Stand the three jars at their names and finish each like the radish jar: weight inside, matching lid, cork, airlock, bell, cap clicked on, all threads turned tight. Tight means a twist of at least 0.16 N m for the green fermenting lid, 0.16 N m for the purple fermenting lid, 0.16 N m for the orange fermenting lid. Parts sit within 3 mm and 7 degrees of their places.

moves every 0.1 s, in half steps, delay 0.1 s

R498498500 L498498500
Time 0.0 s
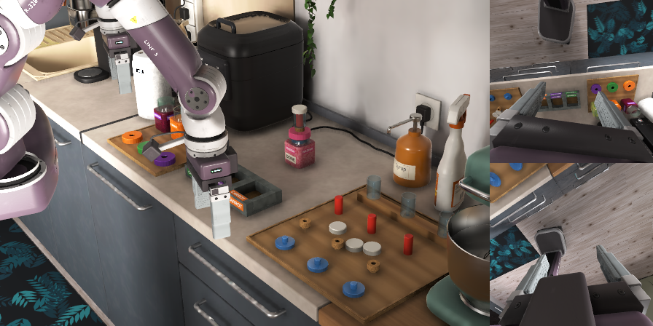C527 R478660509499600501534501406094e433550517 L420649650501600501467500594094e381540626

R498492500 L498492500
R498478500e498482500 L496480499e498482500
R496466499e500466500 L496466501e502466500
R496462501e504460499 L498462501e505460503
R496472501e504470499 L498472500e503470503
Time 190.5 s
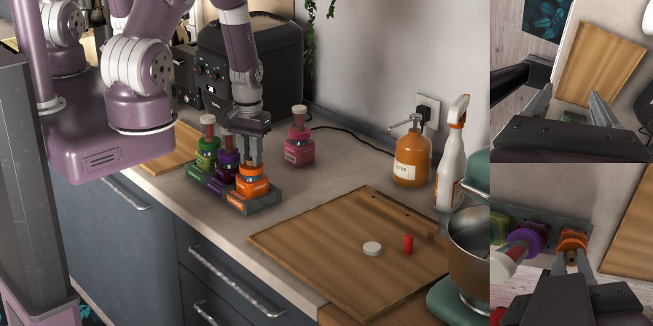C527 R493701640500600500587500450034e480579617 L414686713500600500570500572069e408563690

hold
R497494495
R499486498
R500480498502500500500
R500478498
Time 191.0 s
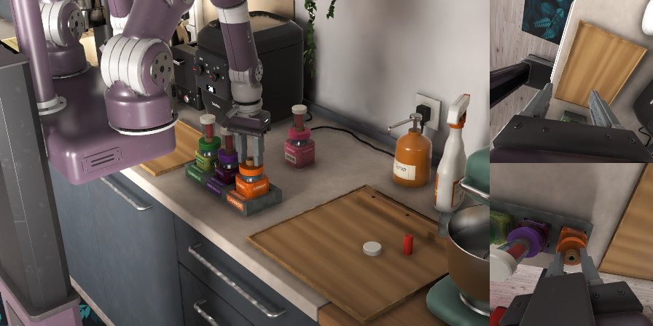C527 R493699640500600500587500450034e480577616 L414686713500600500570500572069e408563690

R499482496
R499488498
hold
hold
R500500498500500502476
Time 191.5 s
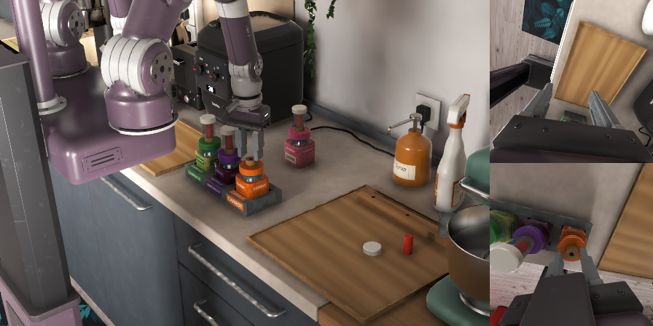C527 R493697640500600500587500450034e479575616 L414686713500600500570500572069e408563690

hold
hold
R499498496
R499500496
R499506498
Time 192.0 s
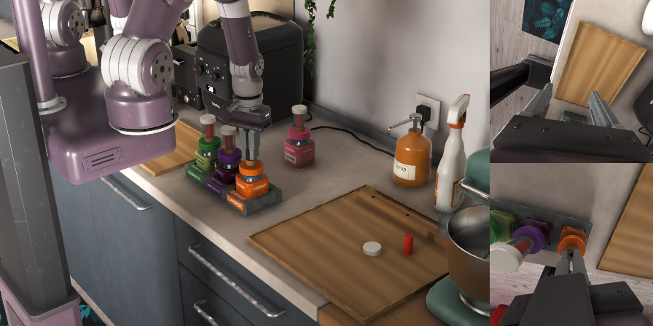C527 R493697640499600500587501450010e480575616 L414686713500600500570500572069e408563690

R499512498
R500514498
R499514496
R499520496
R499524496
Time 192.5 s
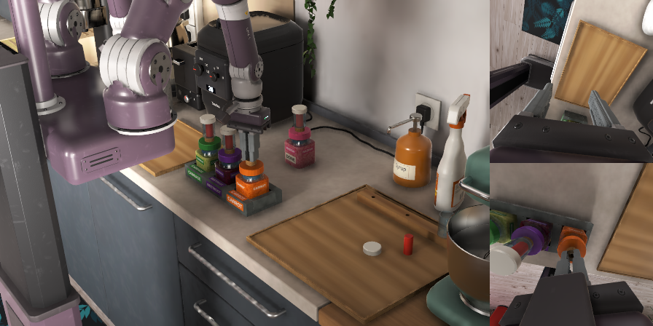C527 R493698640500600500587500450010e480576616 L414686713500600500570500572069e408563690

R499524496
R499522496
hold
hold
hold
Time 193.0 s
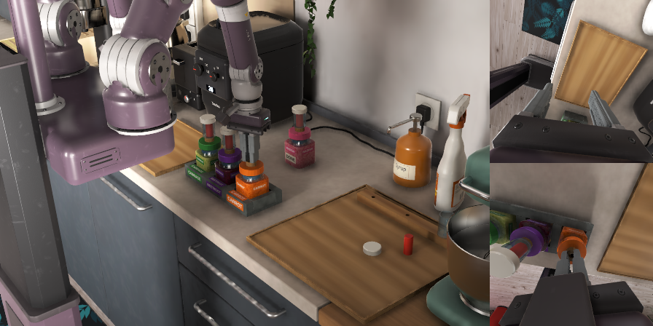C527 R493699640500600500587500450010e480577616 L414686713500600500570500572069e408563690

R499512494
R499500494
R504484493500502500500
R513468489502506499500
R543468473505514497500
R573482457507524496500
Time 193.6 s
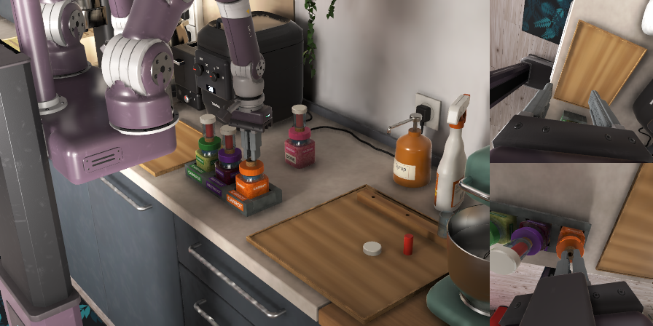C527 R495695638500600501585500447010e482572613 L415686713500600500570500571069e408563690

R593494452510530494500
R600500451510532492540
R600504451509530490540
R598504451507528489527
R598504451507528489500
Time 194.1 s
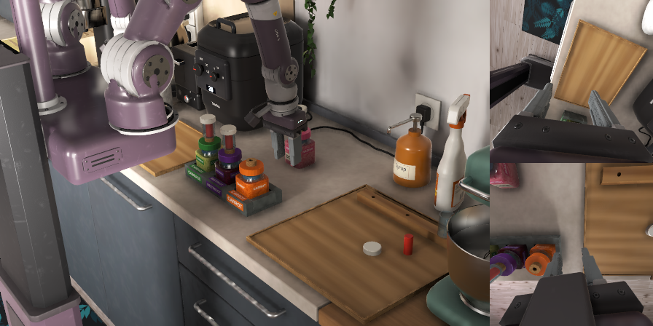C527 R520694626508599508568501427052e496573601 L415686713500600500570500571069e408563690

R598504449507528489500
R600504447507526489500
R600506447507524489500
R600506449505524489500
R600504449505522489500
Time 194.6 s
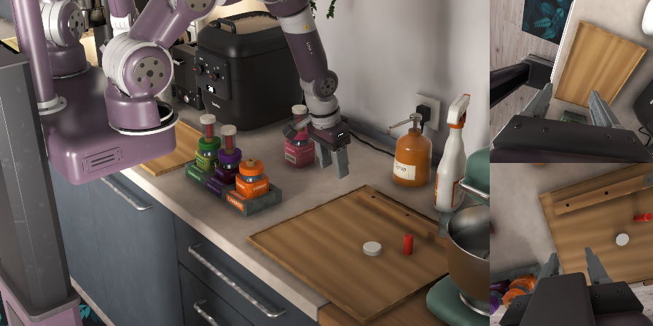C527 R546696613518598511548501412052e507579590 L414686713500600500570500571069e408563690

R598504447505520487500
R598504447505520487500
R598504447503518486500
R598504447503518486500
R598504449503516488500
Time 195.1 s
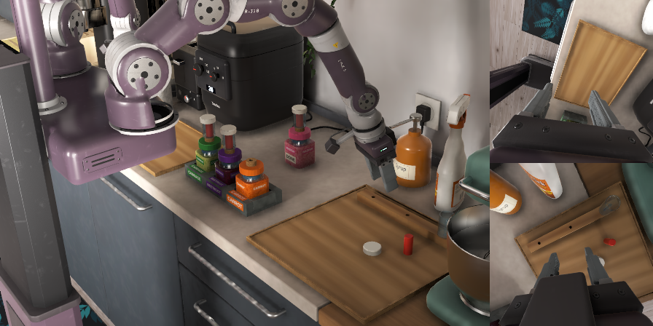C527 R570698601529595511533500406052e515586581 L414686713500600500570500572069e408563690

R596506448503516488500
R591508451503514486500
R582510455503512488500
R561512467502508490500
R538512478500506492500
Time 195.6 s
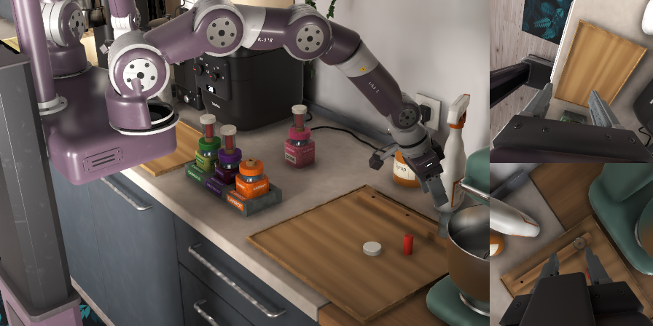C527 R597701587539591509520501402052e522603572 L415686713500600500570500572069e408563690

R519506490
hold
hold
hold
hold
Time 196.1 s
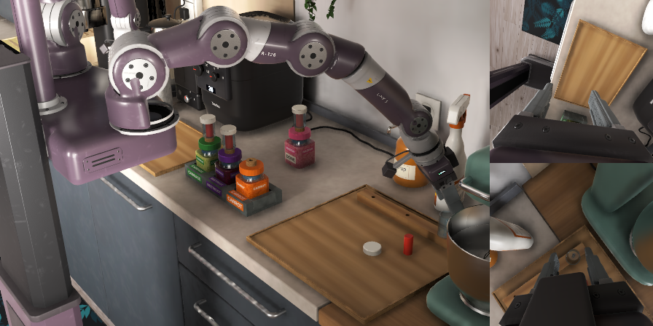C527 R600702586542590508518500402052e523606572 L414686713500600500570500572069e408563690

hold
R500512498
R500526498
R499536498
R498540500502502500500
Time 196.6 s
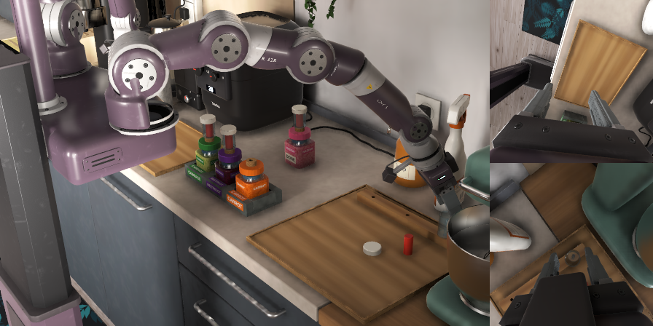C527 R601707585542590508518500402052e523611572 L415686713500600500570500572069e408563690

R498544500
R498542500
R499532498
R496522499
R498510500
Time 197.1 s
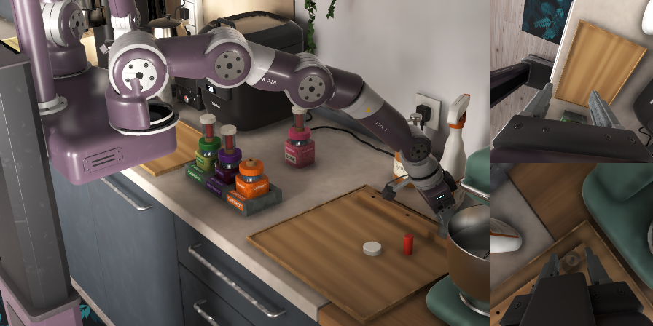C527 R601718586542591508517501401052e522623571 L415686713500600500570500572069e408563690

hold
hold
R497496497500500500477
R497498497
R498498500
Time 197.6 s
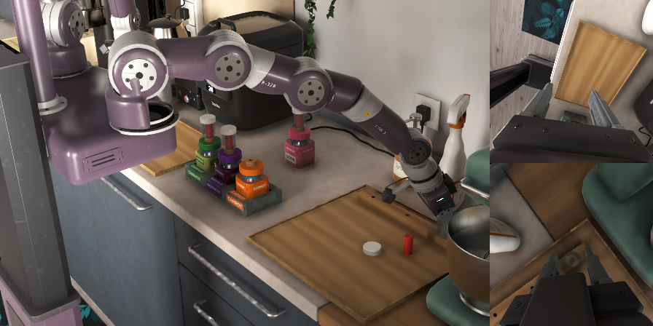C527 R601718585542591508517501401038e522624571 L415686713500600500570500572069e408563690

hold
R498494500
R498478500500500500492
R498456500
R494438499
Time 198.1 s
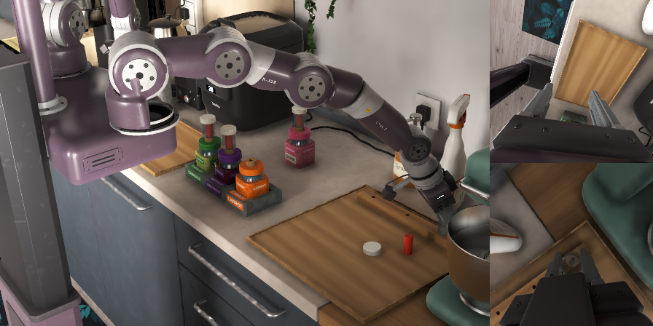C527 R601714586542590508517501401036e522618571 L415686713500600500570500572069e408563690

R487432503500498500500
R456444521500494500500
R424462538500490500500
R407472548500486502500
R402476551500486502500
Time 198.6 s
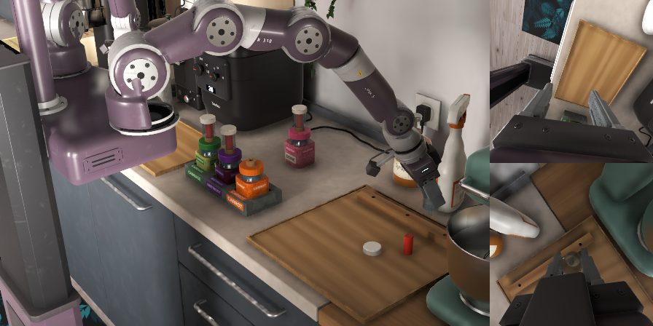C527 R587701592542590510524500403036e519596576 L415686713500600500570500572069e408563690

R400478553500484502500
R400478551501482502500e447458527 Le501500502
R400478551501482502500e426474518 Le501500504
R400478553501482502500
R399478555501480502500
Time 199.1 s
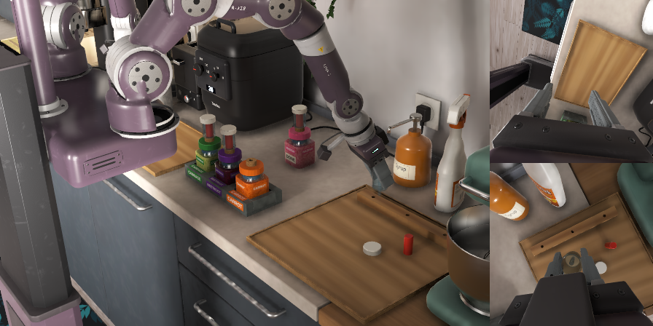C527 R561695606540590516538500407036e504584582 L414686713500600500570500572069e408563691

R399480555501478502500
R400480553502476500500
R399478555501474502500
R397478556501474502500
R395480556501472502500
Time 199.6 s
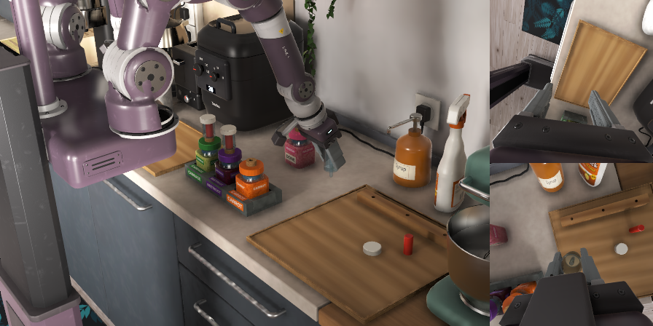C527 R535689620535590524557500418036e488576587 L414686713500600500570500572069e408563691

R395480554500472502500
R395480554500470502500
R395482554502468500500
R396486552502468500500
R399492548500468502500
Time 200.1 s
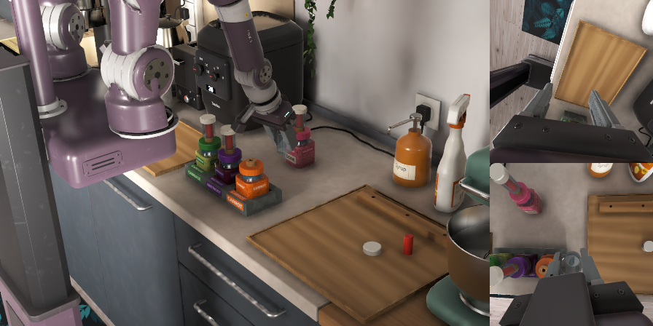C527 R509684634528590533577500436036e474569592 L414686713500600500570500572069e408563691

R408500544500472502500
R435508532500480500500
R463516518502488500500
R480514508501492502500
R489508502
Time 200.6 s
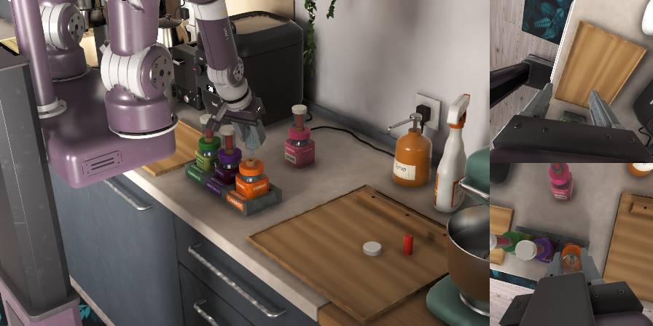C527 R495687641522591537586500449036e469570597 L414686713500600500570500571069e408563691

Re469532450
Re469530448
Re469530448
Re471530448
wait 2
R503506497
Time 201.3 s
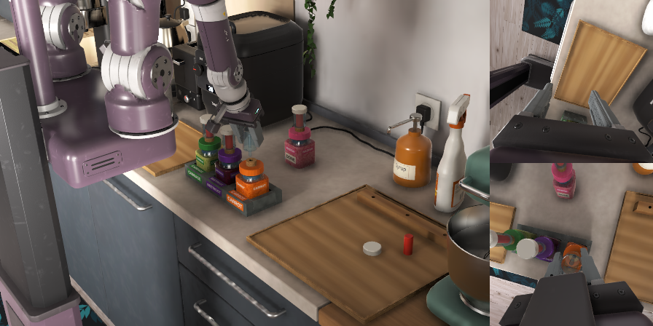C527 R494687642521591537586500450036e469571597 L414686713500600500570500572069e408563691

R505512497
R503514497
R500512498
R499514498
R499518498
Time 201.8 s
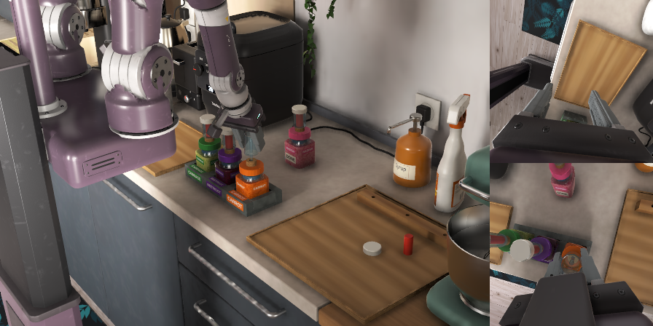C527 R495691642521591537586500450036e470574599 L414686713500600500570500572069e408563691

R499518496
R501514496
R500510498
R499506498
hold
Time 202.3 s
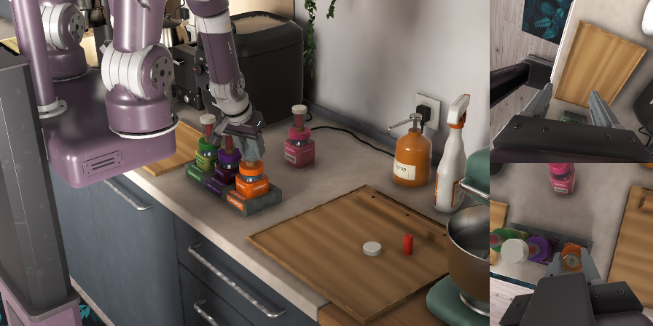C527 R495695642521590537586500450036e471577600 L414686713500600500570500572069e408563691

R499502496
R499502496500500500500
hold
hold
R500498498500500500500
hold
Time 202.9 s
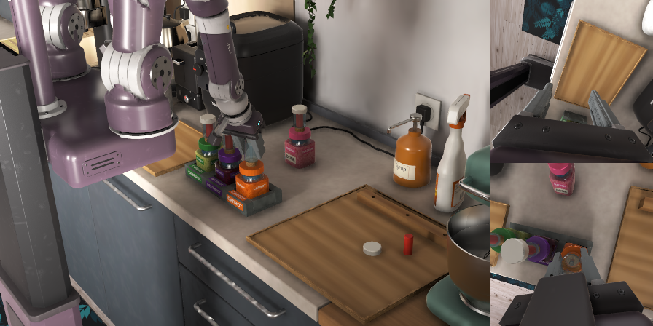C527 R495695642522590537586500450036e471577600 L414686713500600500570500572069e408563691

hold
hold
R499498496500500500510
R499498496500500500507
hold
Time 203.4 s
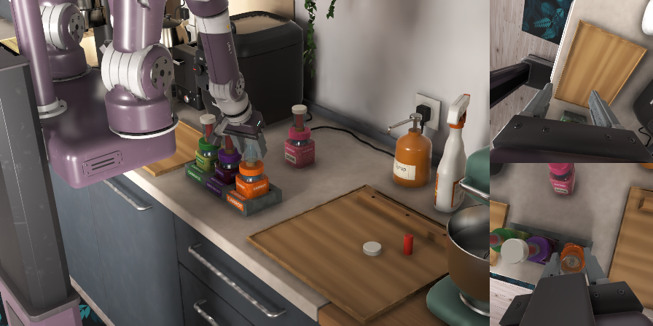C527 R495695642522590537586500450044e471577600 L414686713500600500570500572069e408563691

R499482496
R499462496
R499442496
R501430496
R523440479497510503500
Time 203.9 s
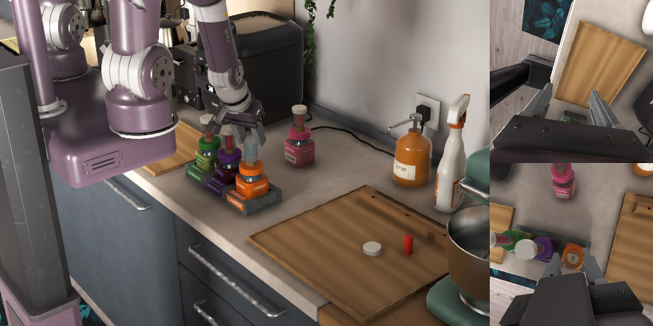C527 R495686641522590537586500450043e469571597 L414686713500600500570500572069e408563691

R553460459493520504500
R575488441490528506500
R588512430490532508495
R595528425490534508500e572512500 Le500500498
R596532424490534508500
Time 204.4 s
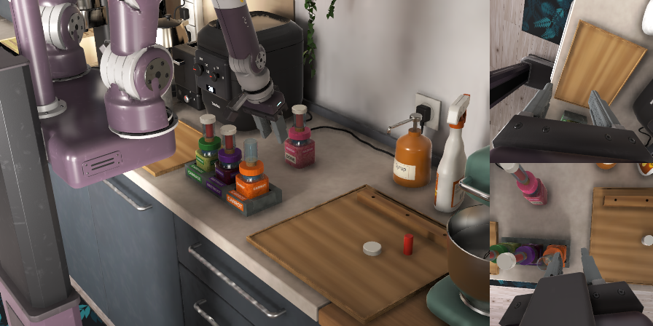C527 R513682627523594524571501430038e479564592 L414686713500600500570500572069e408563691

R594534423490532510500
R592532423491530510500
R579526432494526509500
R562522446495520505500
R552520454495518503500
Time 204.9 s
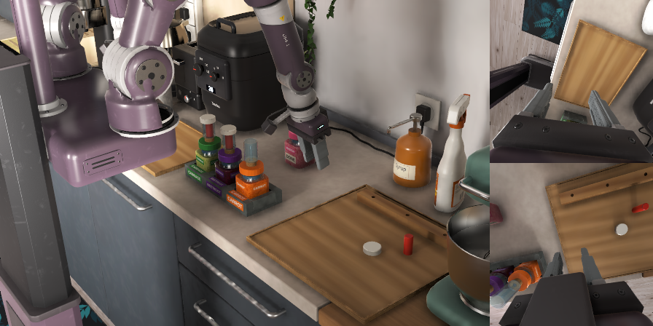C527 R534690611519597512552500414038e495572587 L414686713500600500570500571069e408563691

R549518458495516505500
R549518458497516505500
R547520457497516505500
R547520457497514505500
R556522451496516507500
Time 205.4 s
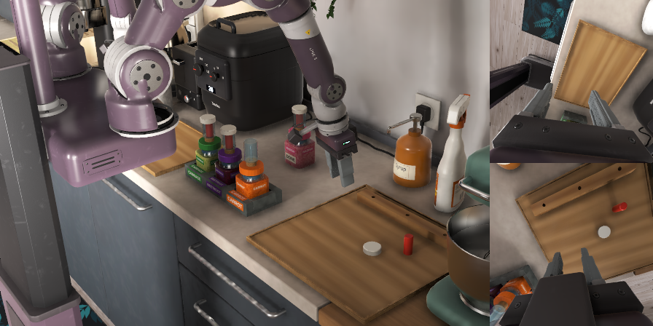C527 R546696601515599507539500408038e504579582 L414686713500600500570500572069e408563691

R571528440496520509500
R581532434495522511500
R584534431495522511500
R579536434496520509500
R574536439496518509500
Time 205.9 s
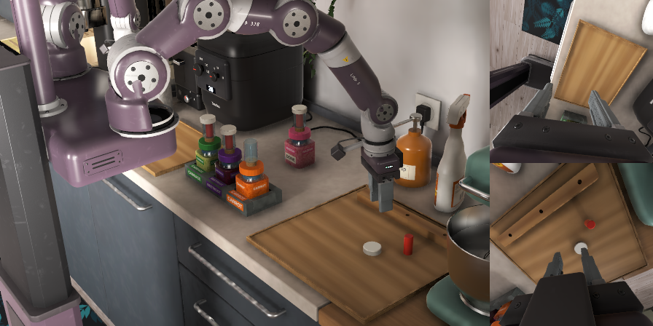C527 R567705584505600501521500402038e518597573 L415686713500600500570500572069e408563690

R558534452496514507500
R538528468499508504500
R519518482500504500500e534510494
R506506493e529486500
Re512490503
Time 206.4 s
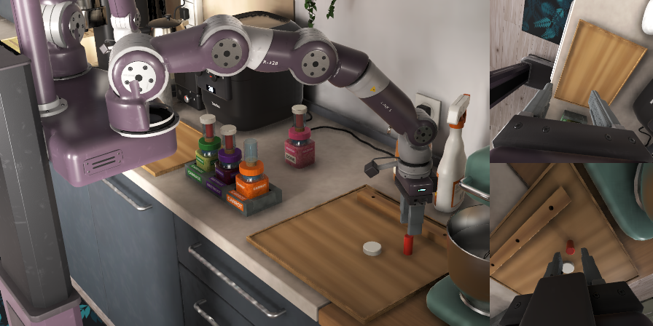C527 R577711576500600500514500401038e525608569 L415686713500600500570500572069e408563691

hold
R500496500
R500504502
R501516504
R499524506
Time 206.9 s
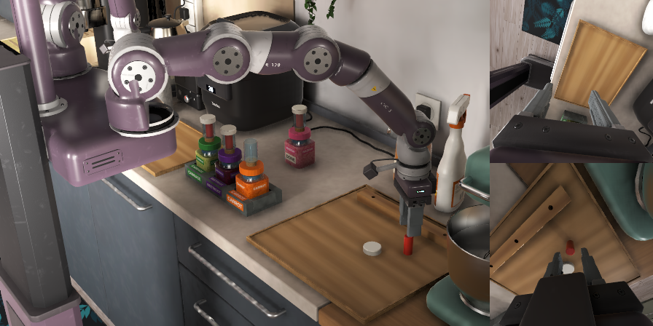C527 R577713577500600500514500401038e525609569 L414686713500600500570500572069e408563691

R499522504
R498514500
hold
hold
hold
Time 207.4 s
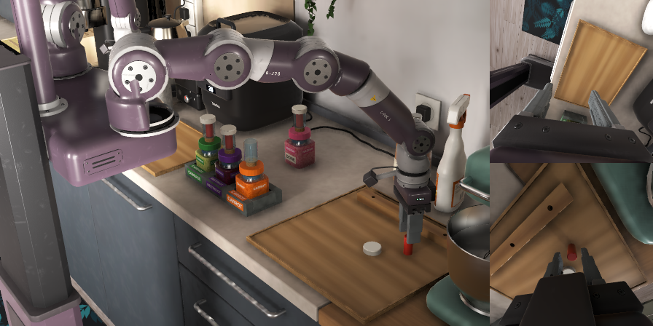C527 R577717577500600500514500401038e525613570 L415686713500600500570500572069e408563691

R498498500500500500478
hold
hold
R494488501
R488470506500498500500
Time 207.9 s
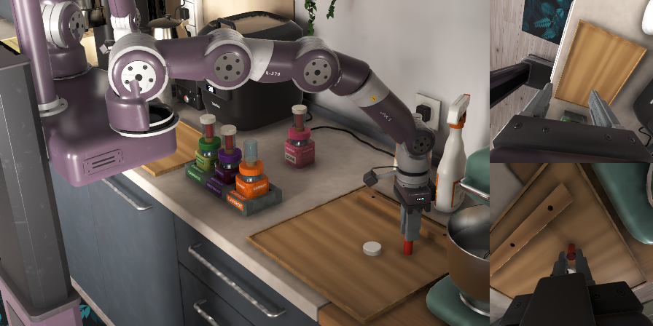C527 R577716578500600500514500401019e525612570 L415686713500600500570500572069e408563691

R471458520500492500500
R446454537500484500500
R431452552500478500500
R423450556500476500500
R421452556500476502500
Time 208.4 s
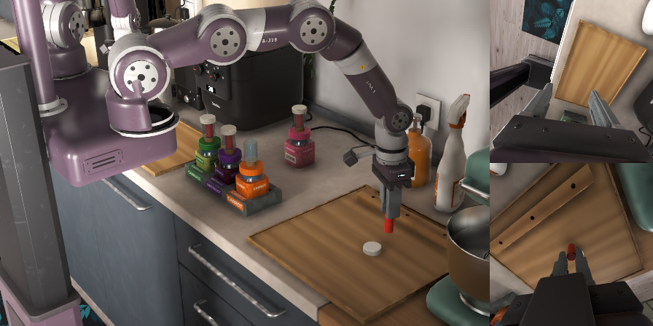C527 R565705586501600500526500403019e523596575 L415686713500600500570500572069e408563691

R421454556500476502500
R421456556501476502500
R420456555501476502500
R420454555500476502500
R421454556500476502500
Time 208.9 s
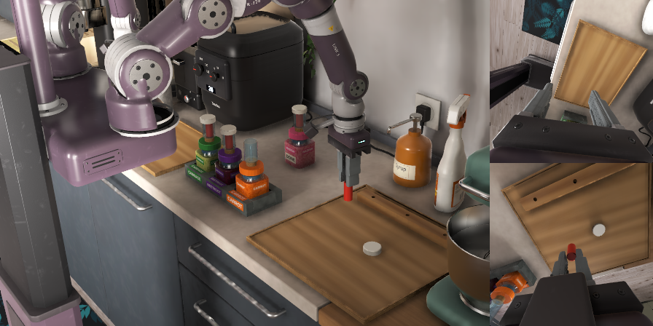C527 R545693601501600500547499411019e513577586 L415686713500600500570500572069e408563691

R421456556501476502500
R421456556501476502500
R421456556500476502500
R421456556500476502500
R421454556501476502500
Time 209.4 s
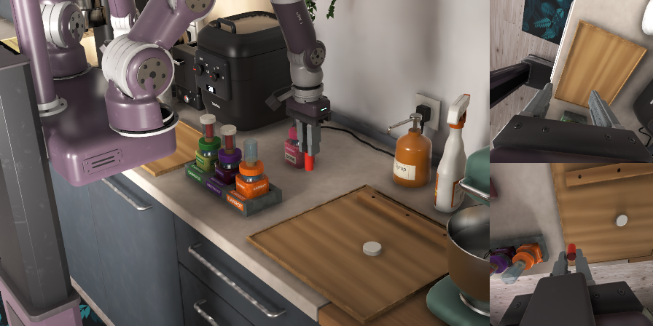C527 R522680618501600500567499425019e496561598 L414686713500600500570500572069e408563691

R420454555501476502500
R420458555500476502500
R419462557500474502500
R421474556501476502500
R426488553501478502500
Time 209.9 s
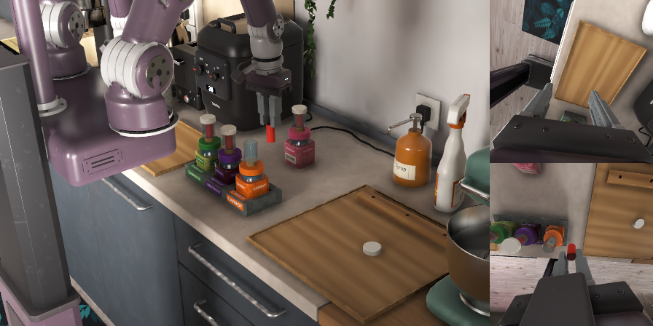C527 R501670634501600500582499442019e479553604 L414686713500600500570500572069e408563691

R444506538501482502500
R468520521
R486522507500496500500
R496510501
hold
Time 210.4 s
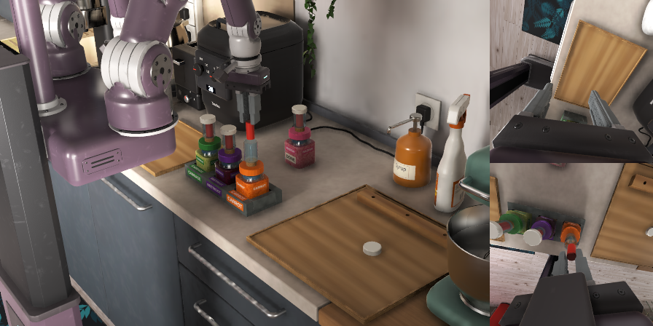C527 R494674640501600500586499450019e475556609 L414686713500600500570500571069e408563691

hold
R499498498502500500500
hold
hold
R499500496503500503500
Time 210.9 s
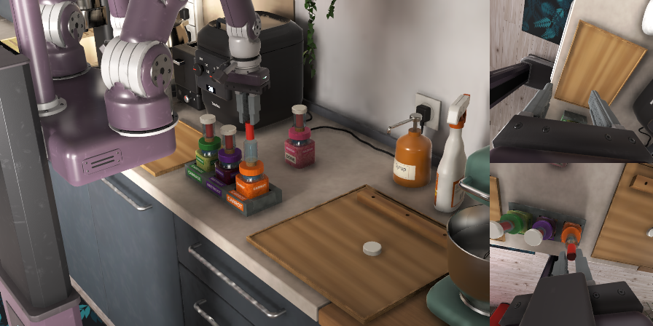C527 R493674640501600500586500450019e475556609 L414686713500600500570500572069e408563691

R499504496505500503500
R499510496
R499518496
R499528498
R500534498
